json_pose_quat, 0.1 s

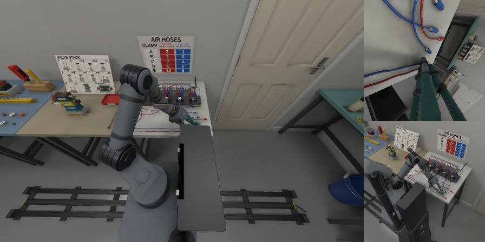R -149 -382 879, -70 1 -71, -36 -87 35, 22. Base. Head -89 52. Camera -61 93 1547, 1 -61 -79, -100 -1 0
{"arm": {"position": [-0.149, -0.382, 0.879], "rotation": [0.095, 0.892, -0.242, -0.369], "gripper": 0.022}, "base": [0.000, 0.000, 0.000], "head": [-1.560, 0.908]}

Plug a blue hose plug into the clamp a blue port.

{"arm": {"position": [-0.152, -0.382, 0.870], "rotation": [0.097, 0.892, -0.241, -0.369]}, "head": [-1.559, 0.908]}
